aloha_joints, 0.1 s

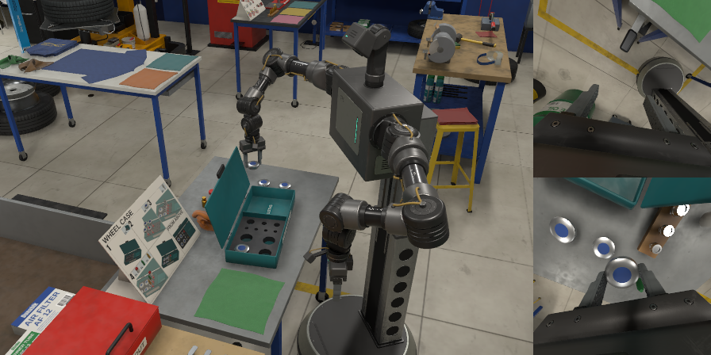R joints 86 69 -125 106 -53 -12 -155, 375 -491 959, 0 -1 -100, 99 16 0, 55. L joints 94 77 -111 130 -77 -10 126, 329 451 1072, 0 0 -100, -26 -97 0, 79. Torso joints 932. Base. Camera 773 1464 2168, -19 -82 -54, -97 24 -2
[1.647, 1.346, -1.933, 2.268, -1.337, -0.166, 2.204, 0.72, 1.502, 1.199, -2.186, 1.855, -0.919, -0.209, -2.705, 0.50, 0.932, 0.000, 0.000, 0.000]

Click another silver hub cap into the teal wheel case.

[1.647, 1.345, -1.933, 2.264, -1.336, -0.166, 2.202, 0.72, 1.488, 1.191, -2.184, 2.021, -0.948, -0.304, -2.656, 0.41, 0.931, 0.000, 0.000, 0.000]
